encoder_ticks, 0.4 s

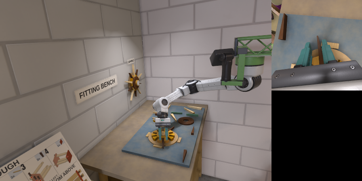R joints 28 76 -100 86 -72 58 -60, 768 279 77, -19 55 -81, 95 31 -1, 29. Torso joints 447. Base. Camera 442 1172 679, 46 -84 -28, -89 -46 -9
2372,2918,910,3029,1230,2708,1370,29,447,0,0,2048

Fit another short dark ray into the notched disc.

2369,2983,888,3219,1129,2603,1664,29,447,0,0,2048
